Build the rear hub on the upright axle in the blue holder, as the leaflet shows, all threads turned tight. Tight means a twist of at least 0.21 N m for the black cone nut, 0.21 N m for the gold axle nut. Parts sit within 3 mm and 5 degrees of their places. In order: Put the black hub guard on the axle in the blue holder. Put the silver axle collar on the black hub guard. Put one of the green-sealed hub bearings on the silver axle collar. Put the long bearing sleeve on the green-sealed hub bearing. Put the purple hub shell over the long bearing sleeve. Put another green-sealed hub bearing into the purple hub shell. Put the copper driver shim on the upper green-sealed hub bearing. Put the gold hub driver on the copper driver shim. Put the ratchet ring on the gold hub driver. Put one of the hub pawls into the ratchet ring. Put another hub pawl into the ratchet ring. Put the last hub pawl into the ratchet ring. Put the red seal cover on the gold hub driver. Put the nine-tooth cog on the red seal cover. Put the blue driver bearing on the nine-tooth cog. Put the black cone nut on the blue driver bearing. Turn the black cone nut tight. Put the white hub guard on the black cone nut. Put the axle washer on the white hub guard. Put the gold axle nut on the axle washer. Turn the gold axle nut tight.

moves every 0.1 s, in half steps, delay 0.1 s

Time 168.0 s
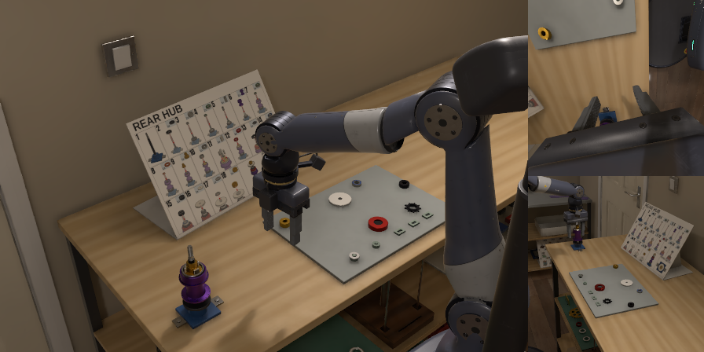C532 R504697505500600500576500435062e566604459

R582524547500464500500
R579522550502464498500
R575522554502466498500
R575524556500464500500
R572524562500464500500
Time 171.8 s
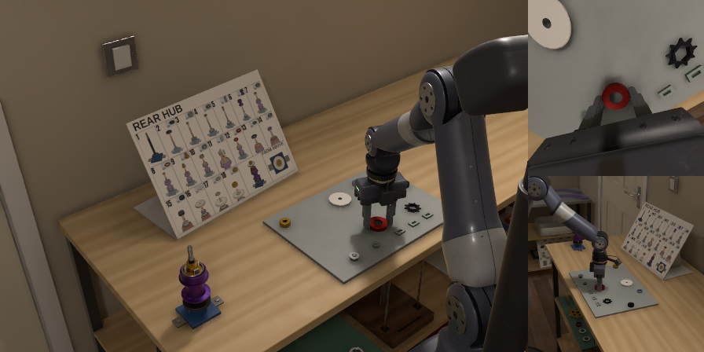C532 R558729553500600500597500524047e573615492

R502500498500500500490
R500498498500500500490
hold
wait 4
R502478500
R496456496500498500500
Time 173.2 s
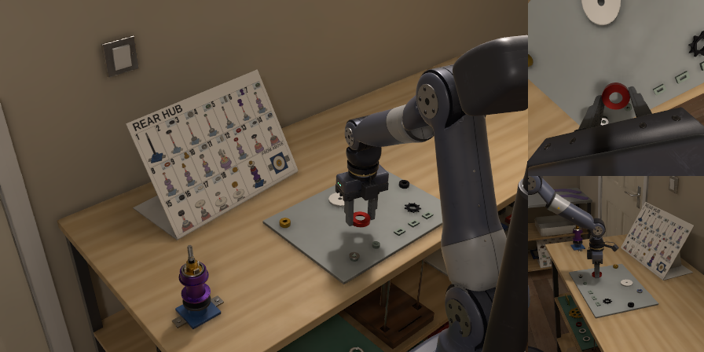C532 R541720543500600500592499540047e568610481

R410488440500476502500
R411482443498474500500
R411476443498474500500
R415468445500476502500
R417460447500476502500
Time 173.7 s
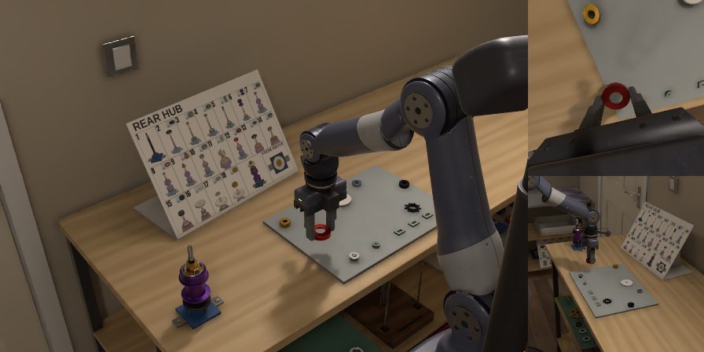C532 R517714527500600501580499561047e561609473

R419454447498478500500
R421450450498478500500
R423444450500478502500
R425440452500478502500
R427436452498478500500
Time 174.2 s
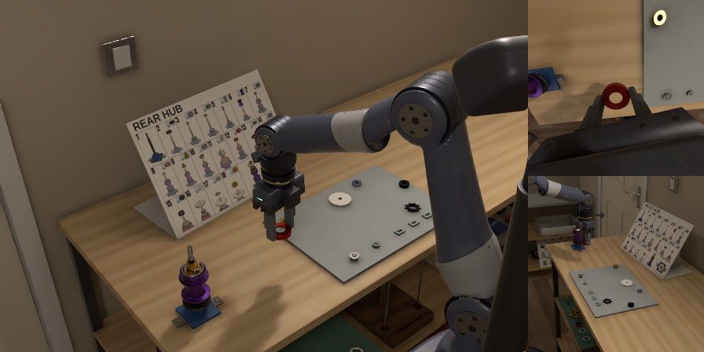C532 R495700514500600501565499576047e556608466

R428436452498478500500
R428436452500480502500
R427438452500480502500
R427440452500480500500
R425444452498478500500
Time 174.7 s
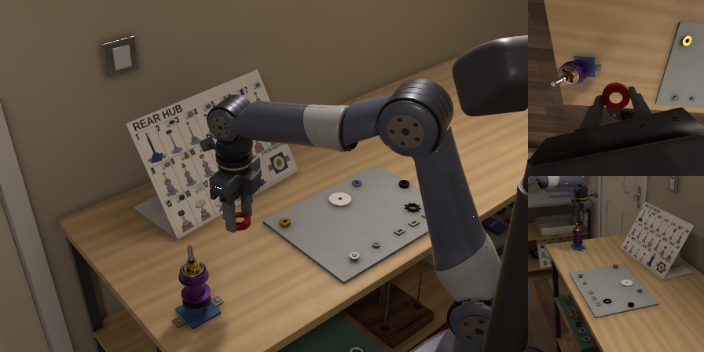C532 R474683500501600500549499587047e548611463

R421454450498476500500
R421470448500476500500
R436492457500482502500
R457508471500488502500
R479508486
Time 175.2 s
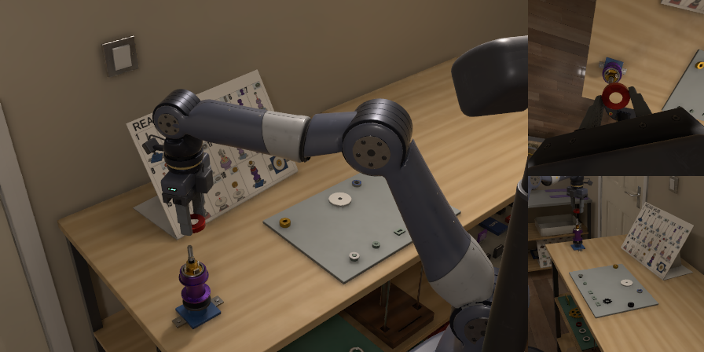C532 R455677488501600500531500595047e535618462

hold
hold
hold
R502498500500498500500
hold
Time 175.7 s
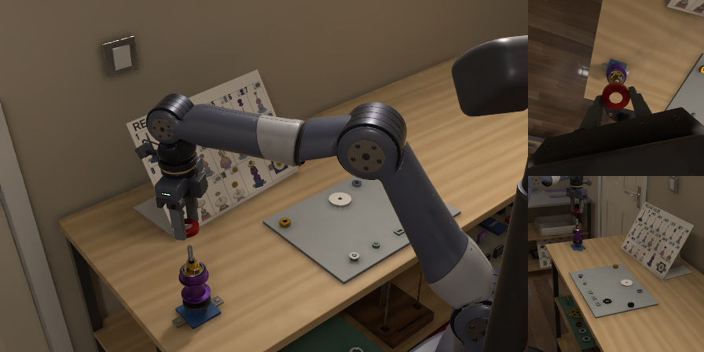C532 R454677488500600500531500595047e534618461

R504508500
R504524502
R504534502500500502500
R504536500
R502542500498500498500
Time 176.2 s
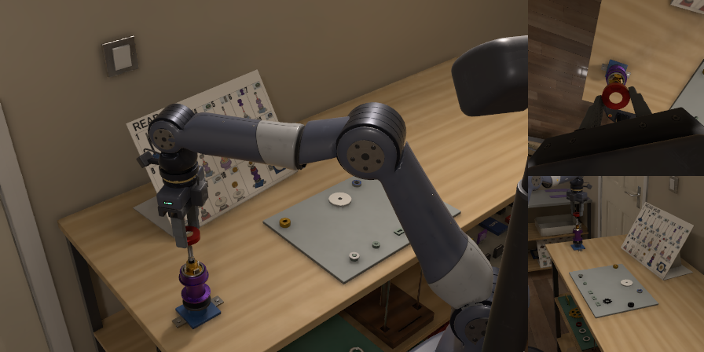C532 R455684488500600500530500595047e534618462

R502554500497500492500
R502558502497500488500
R502552500497500488500
R502538500497500492500
R502520500
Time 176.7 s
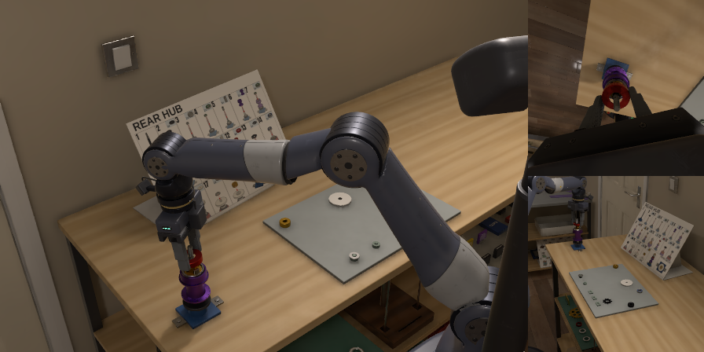C532 R454699488510599497530500595047e527624464

R504508500
R508500497
R508502497501500506500
R500504500506500517500
R498502500506500519500
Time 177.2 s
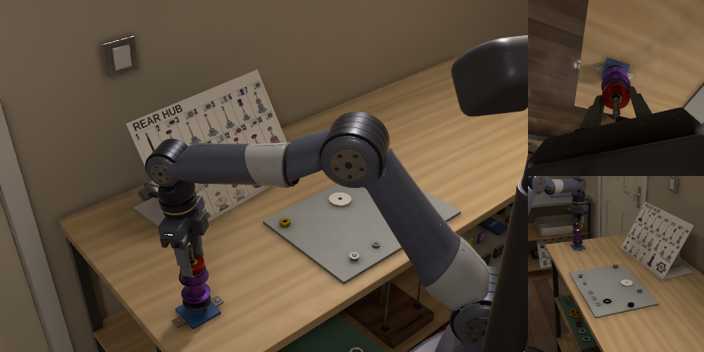C532 R455700488504600499530500595047e530622463

hold
R502498500
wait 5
R504498500
hold
hold
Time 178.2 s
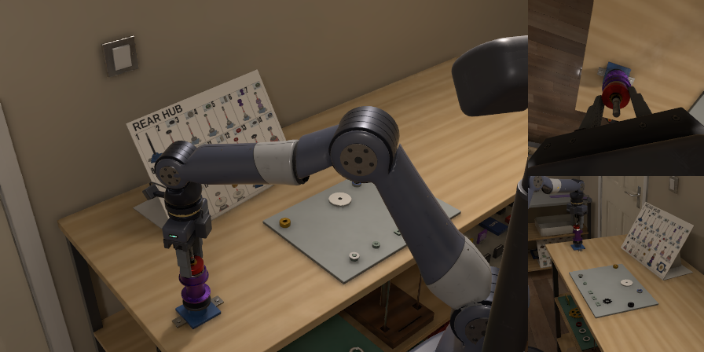C532 R455700488500600500530500595047e532620462

hold
R502504500
R502508500
hold
R504500500500500502500
hold
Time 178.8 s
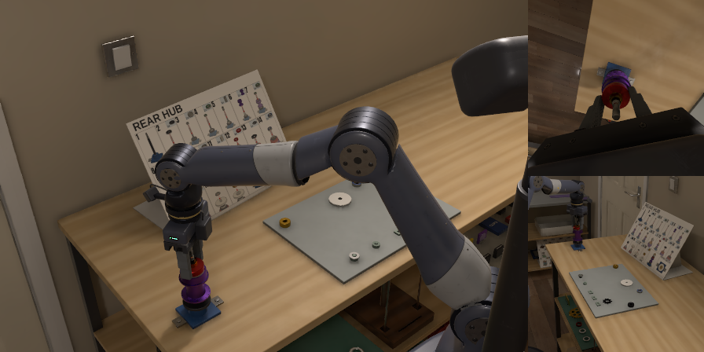C532 R455702488499600500530500595047e532620462

hold
R502498500500500500511
hold
hold
hold
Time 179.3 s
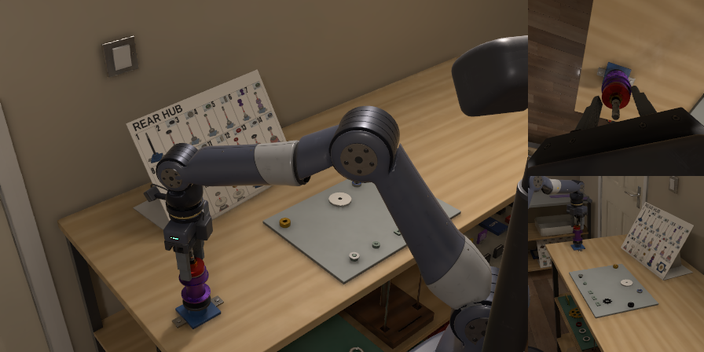C532 R455702488499600500530500595058e532620462

R504496500
R515478495
R531458493500502500495
R559450496500504500500
R584458505500506500500
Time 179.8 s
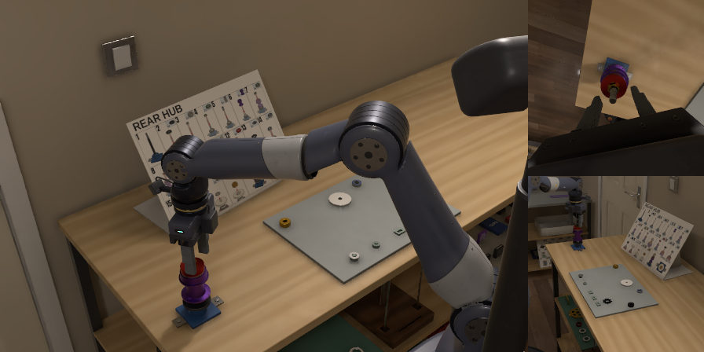C532 R461695487499600500532500595053e539615461

R592480526500510500500
R592502546500514500500
R588514559500516500500
R586516561500516498500
R586518561500518498500
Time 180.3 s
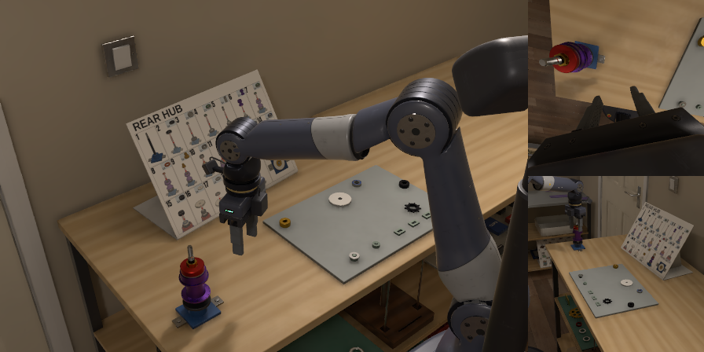C532 R486695499499600500544501590053e555608461

R586518561500518500500
R588518563500516500500
R588518563502516498500
R586516561502518498500
R584516561500518498500
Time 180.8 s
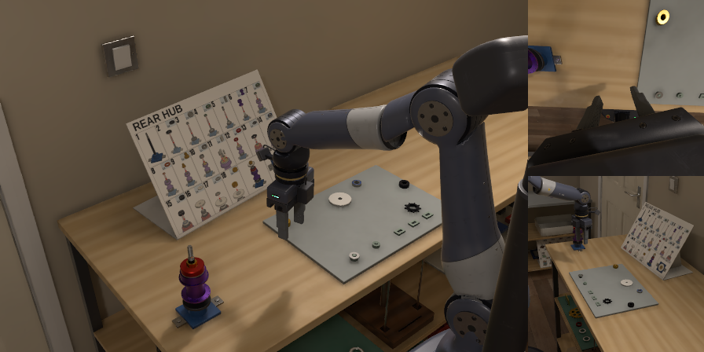C532 R511701518499600500559500581053e565605464

R584518561500516500500
R586518561500516500500
R586516561500516498500
R586518563502518498500
R584520561502518498500
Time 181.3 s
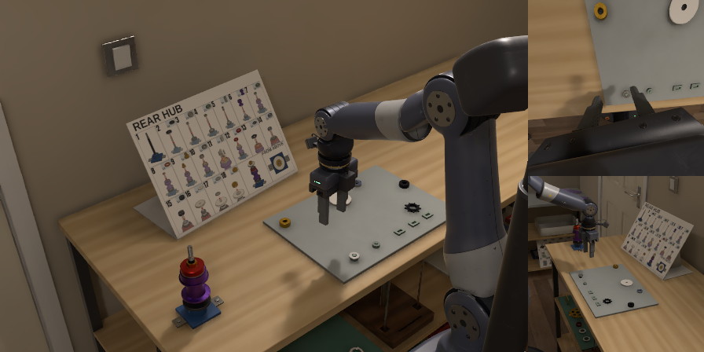C532 R532705533499600500570501571053e570606470

R586518561500518498500
R584516561500516500500
R586518563502516500500
R586518563502518498500
R584518561500518498500
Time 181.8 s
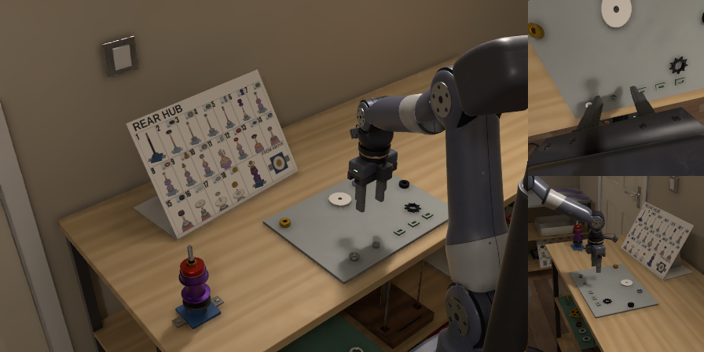C532 R556710550499600500581500559053e575609480

R584518561500516500500
R586518561500516500500
R582520559500516498500
R577524556502516498500
R554532540502512498500
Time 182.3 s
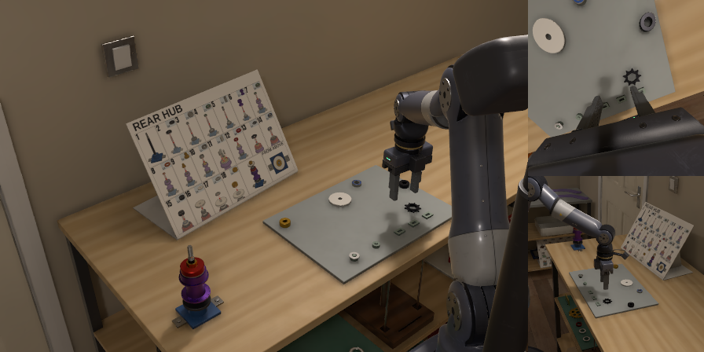C532 R578716566499600500589501545053e582615494

R530536521
R511522507500502500500
R504506502
hold
hold
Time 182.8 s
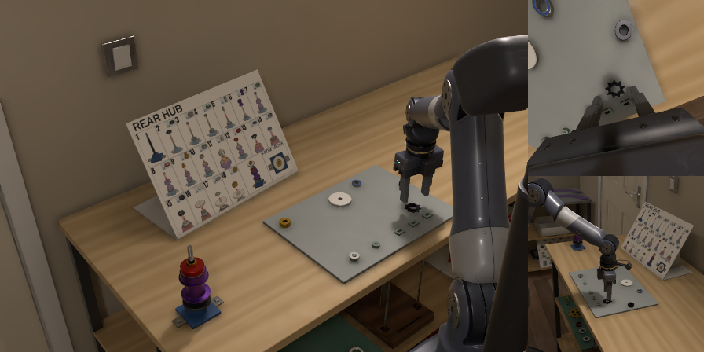C532 R582721569500600500590500543053e584618498

hold
hold
R498500498
hold
R498498498
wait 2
R500506498500486500500
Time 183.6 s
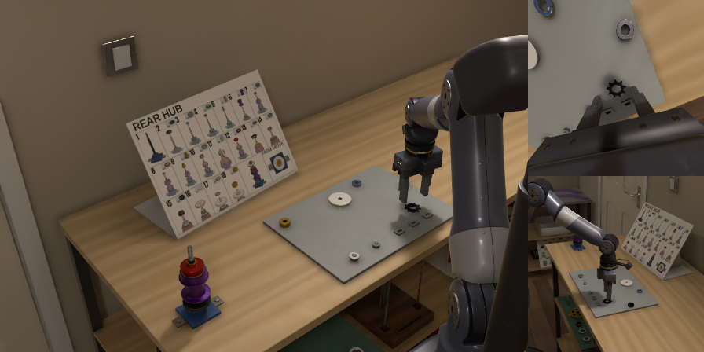C532 R582721569500600500590500543053e583618498

R500514498502470500500
R500516498500464500500
R502516498500466500500
R502520500500472500500
R500522500500478500500
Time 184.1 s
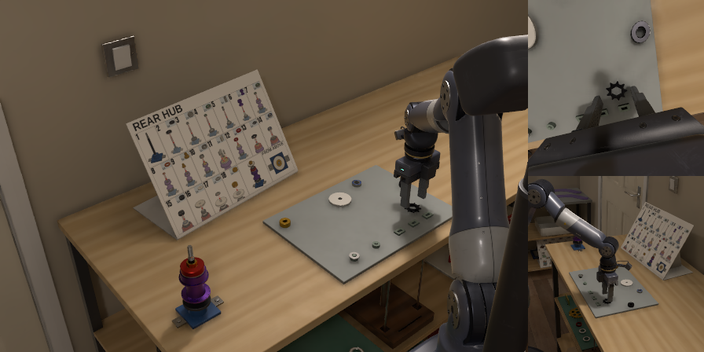C532 R582726569500600500574500567053e583620500

R500520498500488500500
R500514498
R500506498
R500502500502500500500
hold
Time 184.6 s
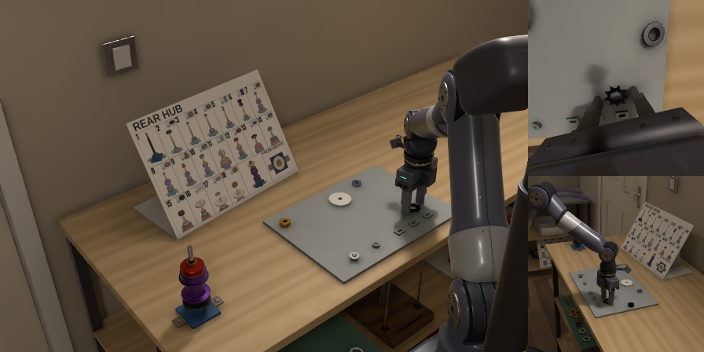C532 R582730569500600500570500571053e583621502

R500498498500500500460
R500498498500500500460
R500498500500500500460
R500498500500500500461
hold
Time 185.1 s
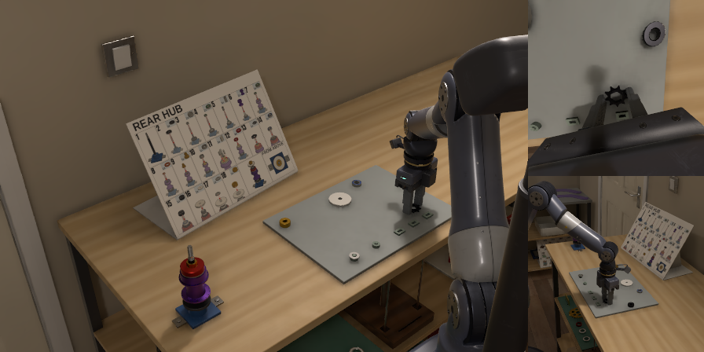C532 R582729569500600500570500571038e583621502

hold
R500476498
R494456495
R468454477500498500500
R436466457500496500500
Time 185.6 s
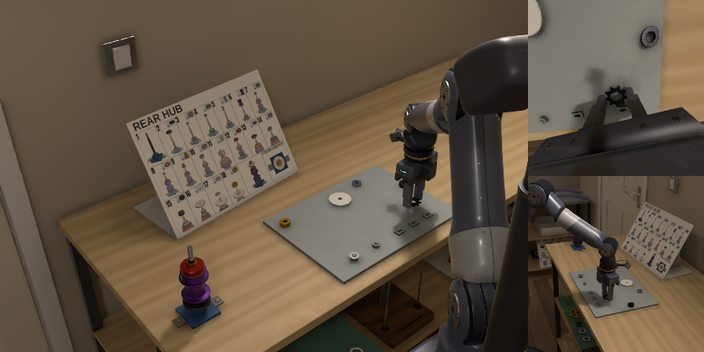C532 R579723567500600500570500571038e582618497

R417480445500496500500
R410490440500496500500
R408496440500496500500
R408496440500496502500
R408496440498496502500
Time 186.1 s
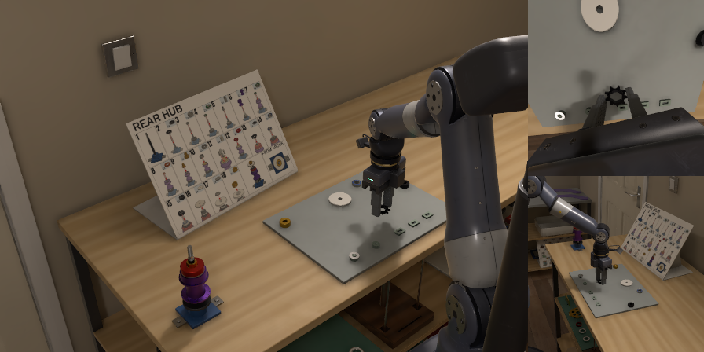C532 R555720552500600501567499574038e573612486

R410496440498496502500
R408494440500496502500
R410492440500496500500
R411488443500496500500
R411484443500494502500
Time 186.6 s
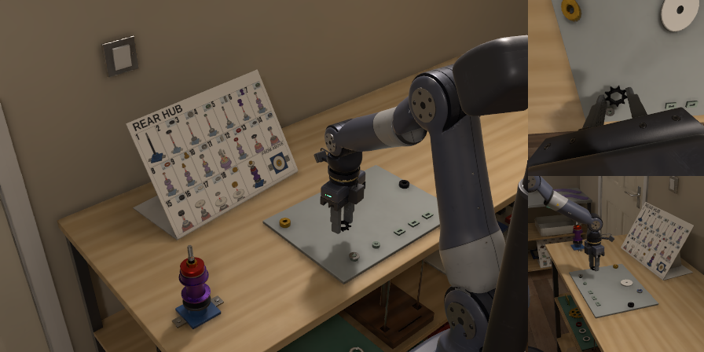C532 R529718536501600501564499577038e565610477

R411476443
R411470443500496502500
R413464443500496502500
R417460445498496502500
R417454447498496500500
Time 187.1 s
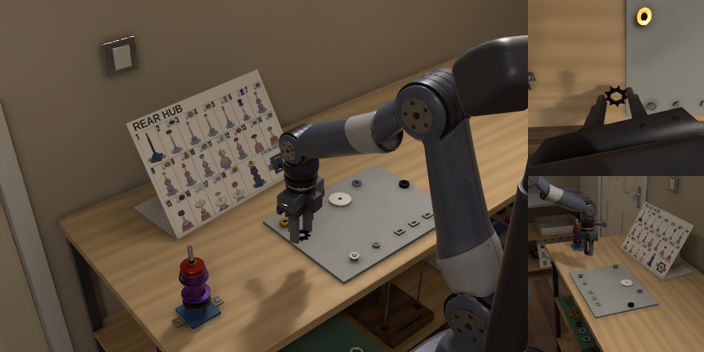C532 R505710520500600501561500579038e558609470

R419452447500496500500
R421448448500496502500
R423444450498496502500
R425444452498496500500
R423444450500496500500
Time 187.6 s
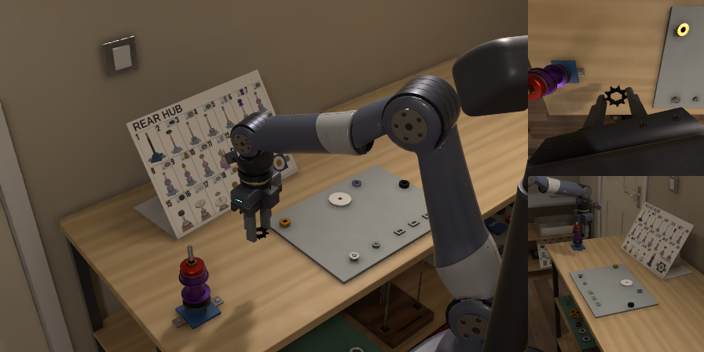C532 R481694505500600501558500581038e552610465

R423446448500496502500
R419450447500496502500
R417460447500496500500
R417472447500496500500
R434492455
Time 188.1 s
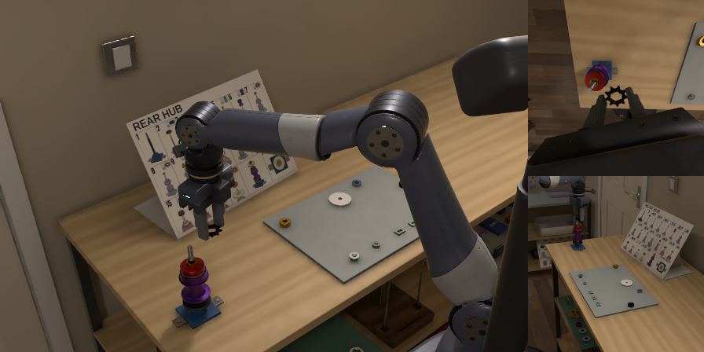C532 R458683491500600501555499584038e539616462

R457508471500498502500
R479508486
hold
hold
hold
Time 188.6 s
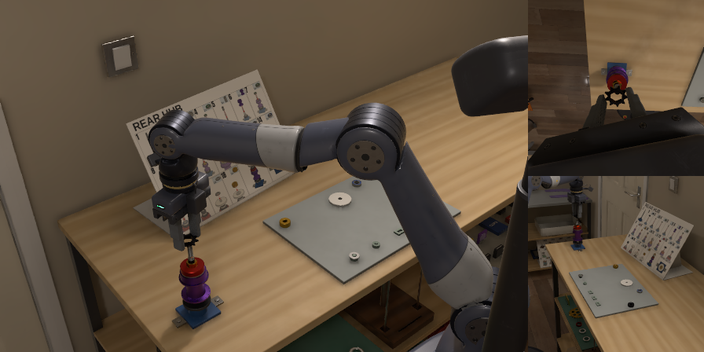C532 R454685488499600501554500584038e534618461

hold
hold
R504498500
R506498503
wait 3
R502522500496498496500
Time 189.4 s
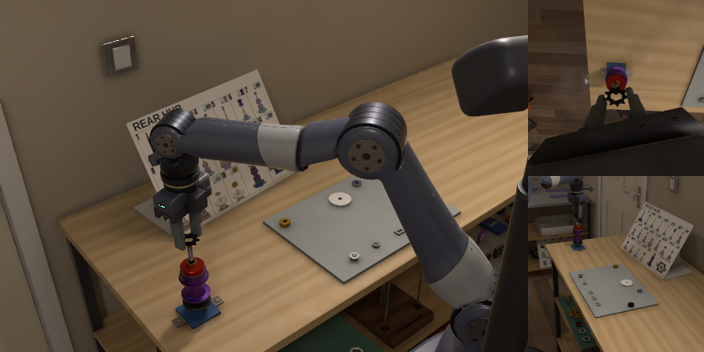C532 R454685488500600501554500584038e535618461

R502544500493496491500
R502554502491496489500
R502546502493498489500
R502530500497500494500
R502512500
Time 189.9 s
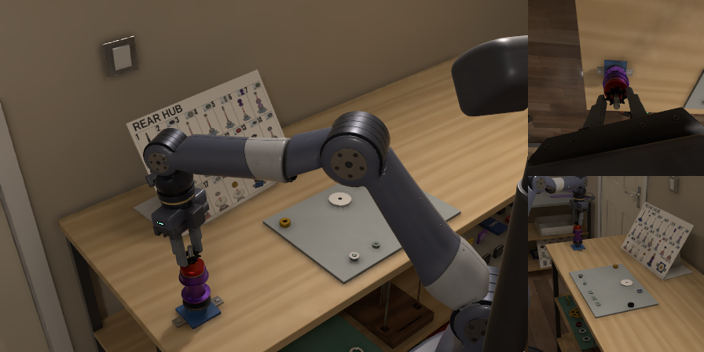C532 R454697488508600495553500585038e528624464

R506502499
R508500497500500502500
R504504498505500511500
R502506500510500517500
R502500500509500513500
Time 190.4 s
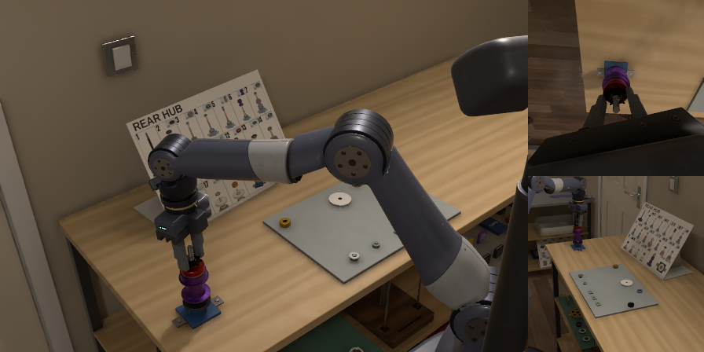C532 R455698488500600499553500585038e532620463

R502498500
hold
hold
R502502500500498500500
R502504500500496500500
hold
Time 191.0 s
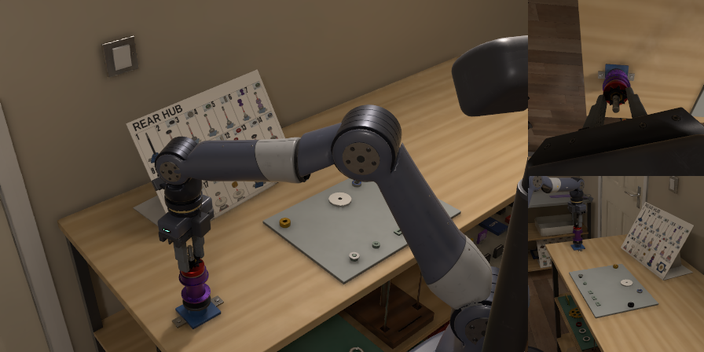C532 R454699488499600500552500586038e532620462

R502500500
hold
hold
R502498500500500502511
hold
hold
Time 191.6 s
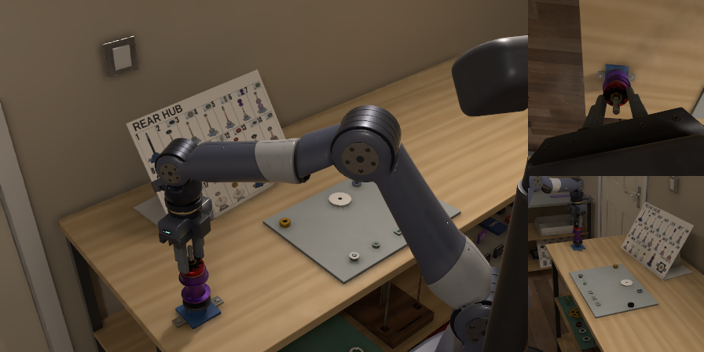C532 R454699488499600500551501586048e533620462

hold
R506494499
R515478493
R527458489500500500491
R553452491500502500500
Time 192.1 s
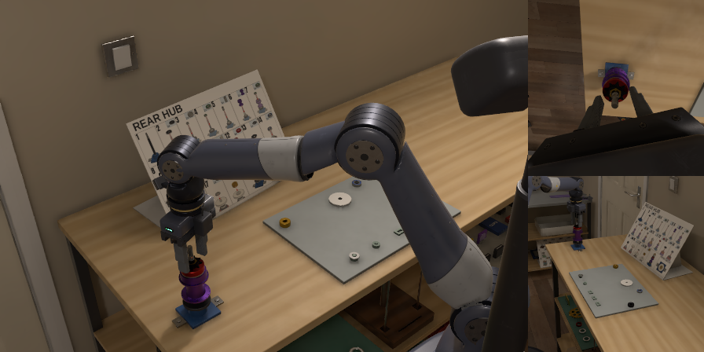C532 R457695487499600500551501586046e536617461

R576460504500506500500
R580482538500512500500
R573504568500516498500
R566518581500516498500
R564520583500516500500
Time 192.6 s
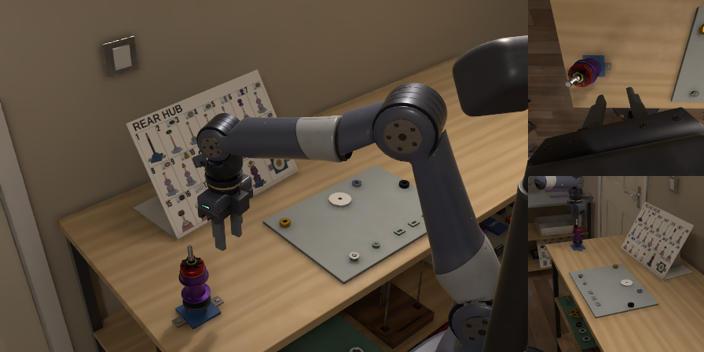C532 R478693501499600500561500579040e550610462

R564518585500518500500
R564518585500518498500
R564520585500516498500
R564520583500516500500
R566520585502518500500
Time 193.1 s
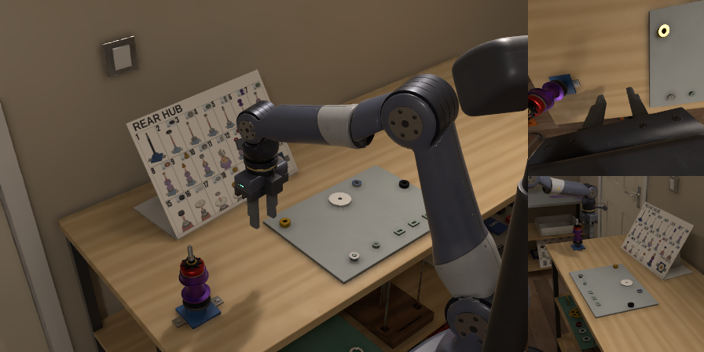C532 R494698522499600500572501569040e554610471

R566518585502518500500
R564518583500516500500
R564520583500516498500
R564520583502516498500
R564520585502518500500
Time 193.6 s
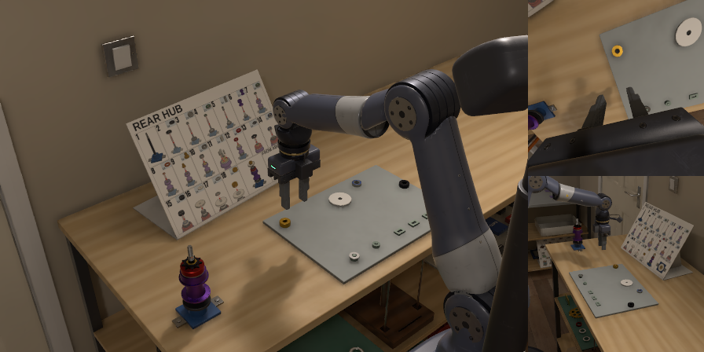C532 R511703545500600500583500556040e557614482

R562518583500516500500
R564518583500516500500
R564520583502518500500
R564520585502518498500
R564520585500516498500
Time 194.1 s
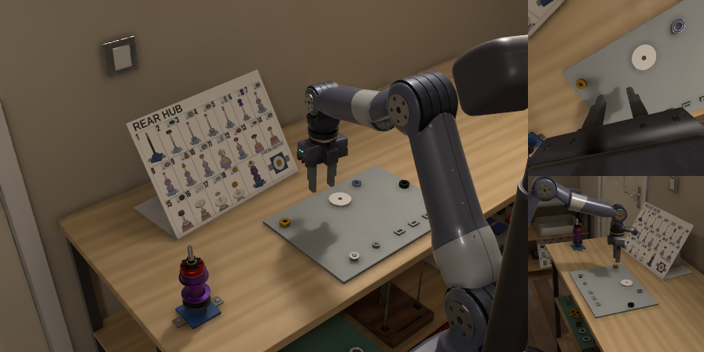C532 R530709571500600500591500541040e561621496

R564520583500516500500
R564518581502516500500
R564518583502518500500
R562522581500516500500
R558526576500516500500
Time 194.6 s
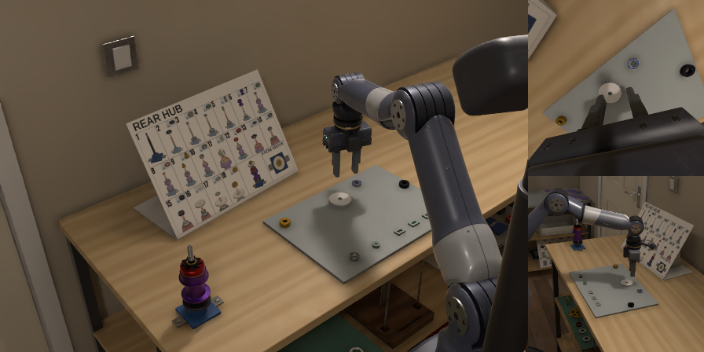C532 R545714592499600500596501527040e566634513

R541532552502512498500
R521536528502506498500
R507522511
hold
hold
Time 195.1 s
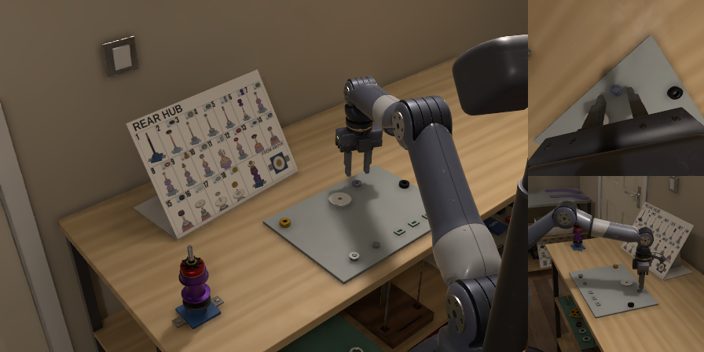C532 R551721600500600500598500522040e568643520

R500498498
hold
hold
R500498496
R498498496
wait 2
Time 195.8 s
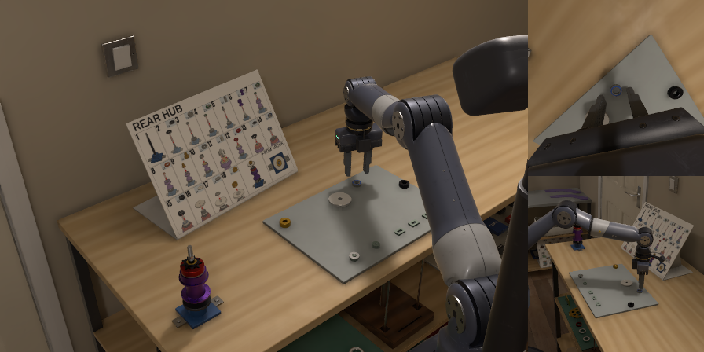C532 R551721600500600500598500522040e568642519

hold
R503516494
R503532492
R501532494
R500522496
R500516498
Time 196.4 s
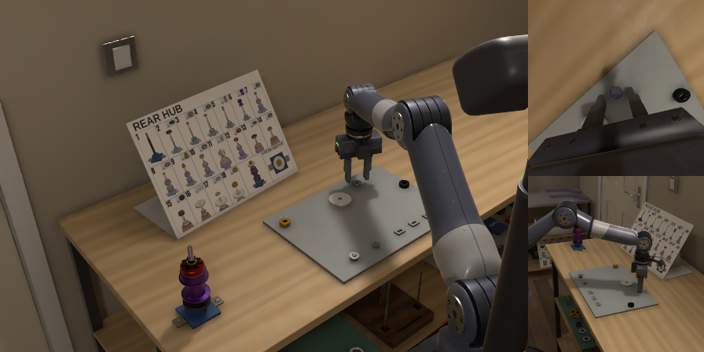C532 R551728599500600500598500522040e568643520

R502510498
hold
R500500500
R500498500500500502460
R500498498
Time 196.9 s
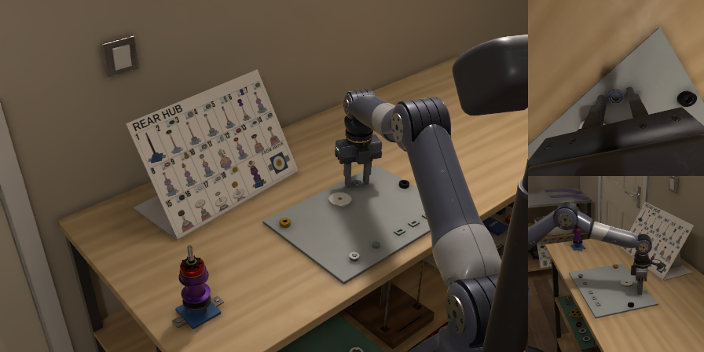C532 R551729599500600500598500522040e568644521

hold
hold
hold
hold
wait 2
R500476498
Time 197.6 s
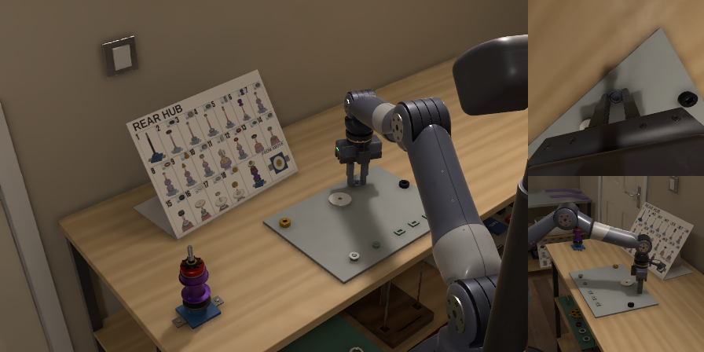C532 R551729599499600500598501522025e568644521

R497456494
R477454469500492500500
R454466443500484500500
R437478427500482498500
R432488419500480500500
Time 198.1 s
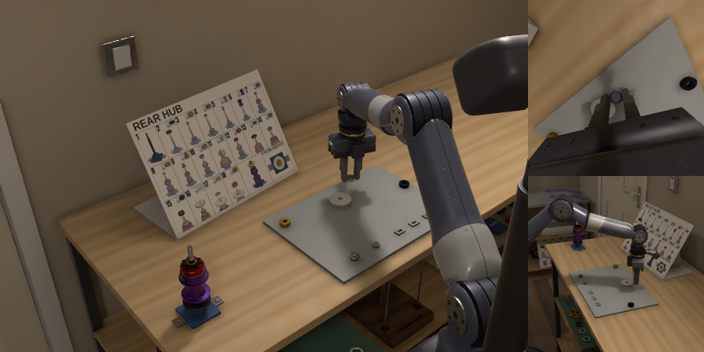C532 R542720589500600500595500531025e565634512

R432494419500478500500
R432494419498478500500
R432496419498478500500
R430494418500478502500
R430492418500478502500
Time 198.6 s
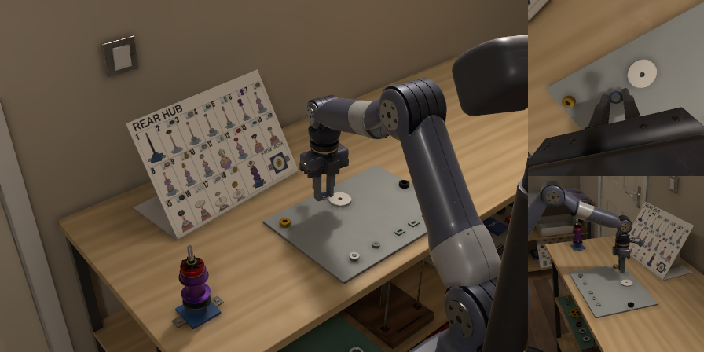C532 R521719564500600500586500552025e557624499

R432488419500478500500
R432484419498480500500
R434480419498480500500
R434474421500480500500
R434470421500478502500
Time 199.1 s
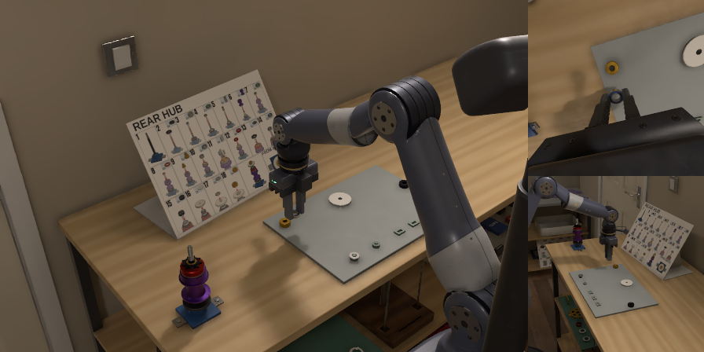C532 R504715545501600500575499566025e551618486

R436464423498478502500
R439460427498480500500
R439454429500482500500
R439448427500482502500
R443446430498482502500
